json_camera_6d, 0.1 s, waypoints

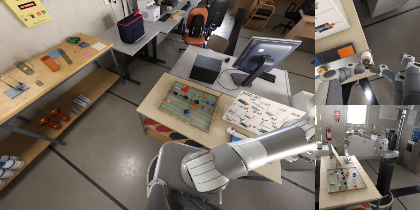R 940 336 693, 3 56 83, 63 63 -45, 8, tips 0 -18 157, 30 95 176, 0 13 160, -30 94 176. Base. Camera 924, 0 -53 -85
{"arm": {"position": [0.940, 0.336, 0.693], "rotation": [0.773, -0.540, 0.334, 0.634, 0.631, -0.446], "gripper": 0.008, "thumb": [0.000, -0.018, 0.157], "index": [0.030, 0.095, 0.176], "middle": [0.000, 0.013, 0.160], "ring": [-0.030, 0.094, 0.176]}, "base": [0.000, 0.000, 0.000]}

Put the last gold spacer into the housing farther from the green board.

{"arm": {"position": [0.940, 0.339, 0.696], "rotation": [0.773, -0.542, 0.330, 0.634, 0.628, -0.452], "gripper": 0.000, "thumb": [0.000, -0.014, 0.155], "index": [0.030, 0.095, 0.176], "middle": [0.000, 0.008, 0.157], "ring": [-0.030, 0.094, 0.176]}, "base": [0.000, 0.000, 0.001]}
